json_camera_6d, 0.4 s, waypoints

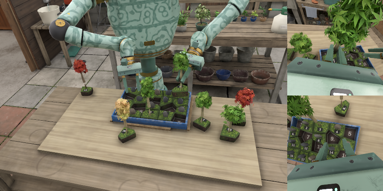R -52 -29 1091, 15 98 14, -98 16 -7, 46. L 159 -70 984, -48 85 -23, -82 -33 47, 12. Base. Camera 794, -9 -78 -62
{"right": {"position": [-0.052, -0.029, 1.091], "rotation": [0.087, 0.128, -0.988, -0.985, 0.162, -0.066], "gripper": 0.046}, "left": {"position": [0.159, -0.070, 0.984], "rotation": [-0.322, -0.417, -0.850, -0.817, -0.331, 0.472], "gripper": 0.012}, "base": [0.000, 0.000, 0.000]}

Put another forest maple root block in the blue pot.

{"right": {"position": [-0.052, -0.029, 1.092], "rotation": [0.087, 0.129, -0.988, -0.985, 0.162, -0.066], "gripper": 0.046}, "left": {"position": [0.111, -0.043, 1.010], "rotation": [-0.439, -0.461, -0.771, -0.598, -0.490, 0.634], "gripper": 0.009}, "base": [0.000, 0.000, 0.001]}
